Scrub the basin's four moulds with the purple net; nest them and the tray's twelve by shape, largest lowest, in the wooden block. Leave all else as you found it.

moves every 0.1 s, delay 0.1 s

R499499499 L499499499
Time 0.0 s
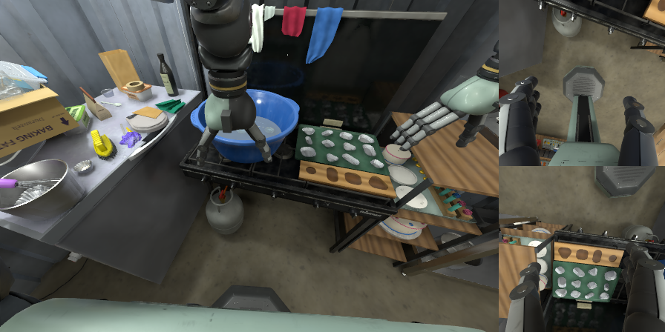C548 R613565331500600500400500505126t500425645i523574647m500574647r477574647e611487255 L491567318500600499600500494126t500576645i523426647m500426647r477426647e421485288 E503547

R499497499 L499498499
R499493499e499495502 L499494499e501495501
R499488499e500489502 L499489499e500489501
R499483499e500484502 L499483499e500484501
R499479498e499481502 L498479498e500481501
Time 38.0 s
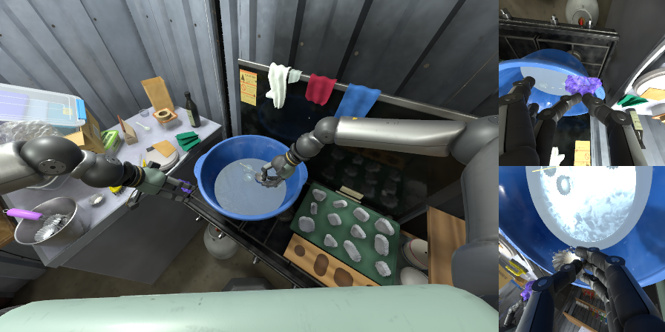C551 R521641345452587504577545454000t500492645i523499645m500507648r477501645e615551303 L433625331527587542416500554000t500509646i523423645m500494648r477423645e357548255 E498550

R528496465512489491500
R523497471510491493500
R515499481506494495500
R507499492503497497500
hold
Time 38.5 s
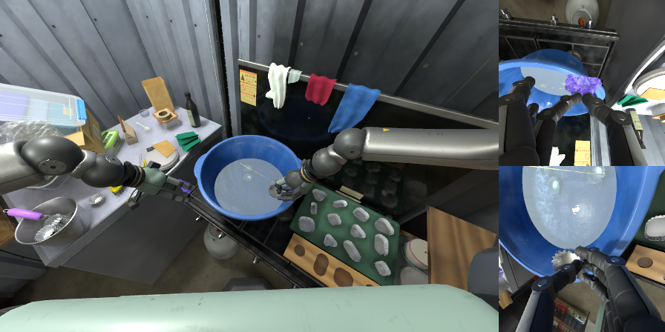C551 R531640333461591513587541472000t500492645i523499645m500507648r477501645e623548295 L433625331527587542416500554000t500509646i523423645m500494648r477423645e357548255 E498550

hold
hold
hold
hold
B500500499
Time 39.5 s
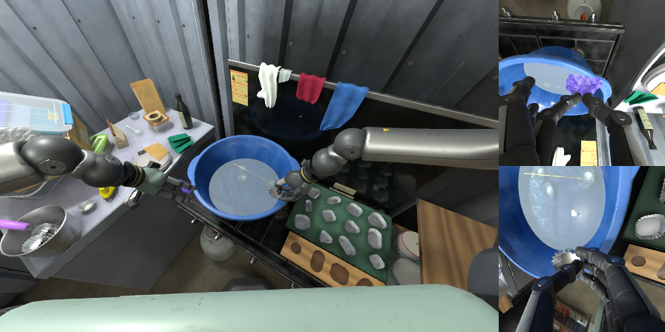C551 R532640333462592513587540472000t500492645i523499645m500507648r477501645e623548295 L433625331527587542416500554000t500509646i523423645m500494648r477423645e357548255 E498550

B501500442
B501500436
B501500430
B501500426
B501500421
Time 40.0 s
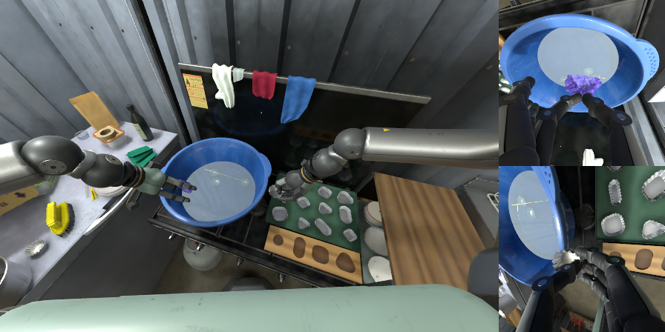C551 R531640333462591513587540472000t500492645i523499645m500507648r477501645e621548298 L433625331527587542416500554000t500509646i523423645m500494648r477423645e356548251 E498550

B501500420
B501500422
B501500425
B501500428
B501500434
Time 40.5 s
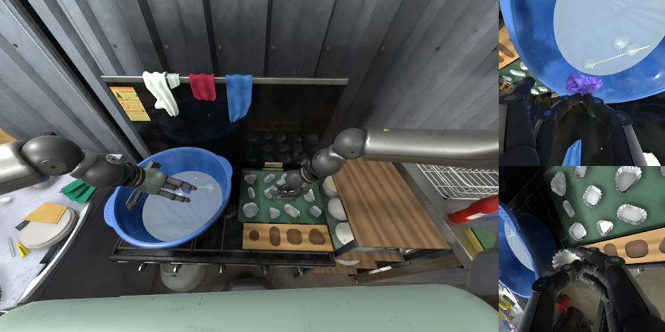C551 R531640333462591513587541472000t500492645i523499645m500507648r477501645e623548295 L433625331527587542416500554000t500509646i523423645m500494648r477423645e357548255 E498550

B501500442
B501500451
B501500459
B501500470
B500500481
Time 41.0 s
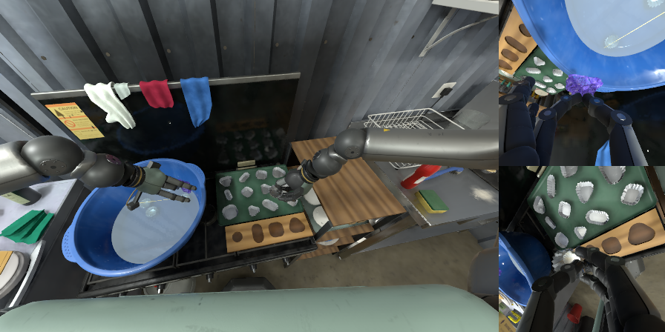C551 R531640333461591513587541472000t500492645i523499645m500507648r477501645e623548295 L433625331527587542416500554000t500509646i523423645m500494648r477423645e357548255 E498550

hold
hold
hold
hold
hold
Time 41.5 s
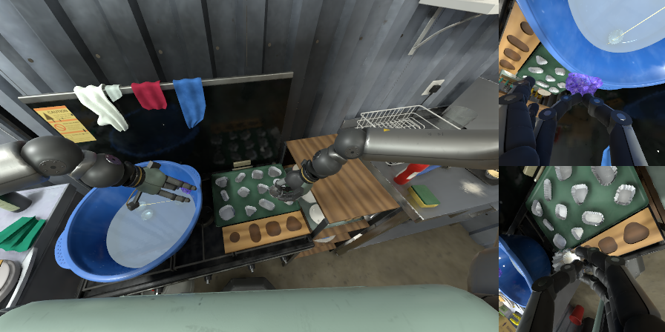C551 R531640333462591513587540472000t500492645i523499645m500507648r477501645e623548295 L433625331527587542416500554000t500509646i523423645m500494648r477423645e357548255 E498550

hold
hold
hold
hold
hold
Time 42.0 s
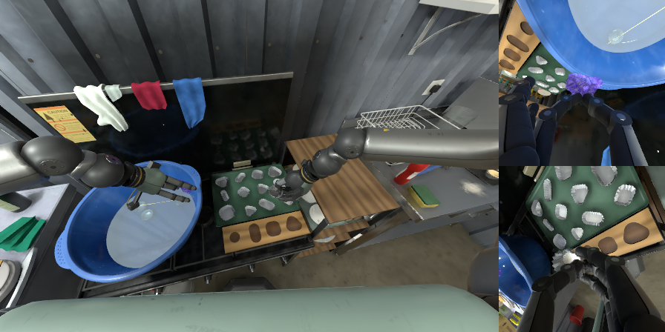C551 R531640333462591513587540472000t500492645i523499645m500507648r477501645e623548295 L433625331527587542416500554000t500509646i523423645m500494648r477423645e357548255 E498550

R495508496500496500500 L511502499
R489518492500491500500 L523505500
R483528488500485500500 L535508501
R479535485500482500500 L543510501
R477538484500480501500 L548512501e528495554
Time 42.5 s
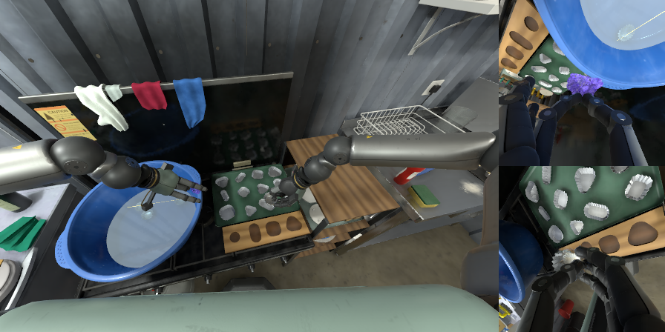C551 R526649329460592506591540487000t500492645i523499645m500507648r477501645e619552299 L444628332527587542416500554000t500509646i523423645m500494648r477423645e361547265 E498550

R477539483500479501500 L549512500e533496554
R478541482500480500500 L548515496e536502550
R481542483500482500500 L544520491e537508546
R488543485501489500500 L535527484501499500500
R496542487501496500500 L525532477501497500500
